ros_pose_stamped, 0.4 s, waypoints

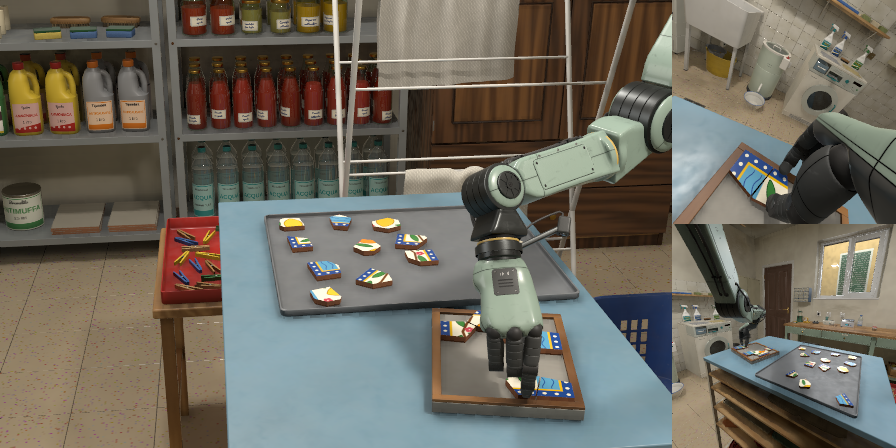R 276 592 49, -12 -5 -99, -35 94 -1, 16, tips 19 31 149, 20 81 150, 8 52 84, -14 49 76. Base. Camera 53 1732 758, 38 -84 -39, -91 -41 1
pose: {position: {x: 0.2763, y: 0.5916, z: 0.0486}, orientation: {x: 0.178, y: -0.982, z: 0.014, w: 0.061}}
gripper: {position: 0.0162}
thumb: {thumb_x: 0.0193, thumb_y: 0.0312, thumb_z: 0.1488}
index: {index_x: 0.0203, index_y: 0.0810, index_z: 0.1502}
middle: {middle_x: 0.0082, middle_y: 0.0520, middle_z: 0.0839}
ring: {ring_x: -0.0137, ring_y: 0.0493, ring_z: 0.0756}
base: {forward: 0.0000, left: 0.0000, turn_left: 0.000}

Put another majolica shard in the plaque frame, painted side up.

pose: {position: {x: 0.2783, y: 0.5898, z: 0.0644}, orientation: {x: 0.174, y: -0.983, z: 0.014, w: 0.061}}
gripper: {position: 0.0176}
thumb: {thumb_x: 0.0194, thumb_y: 0.0303, thumb_z: 0.1489}
index: {index_x: 0.0203, index_y: 0.0817, index_z: 0.1504}
middle: {middle_x: 0.0083, middle_y: 0.0516, middle_z: 0.0889}
ring: {ring_x: -0.0137, ring_y: 0.0483, ring_z: 0.0801}
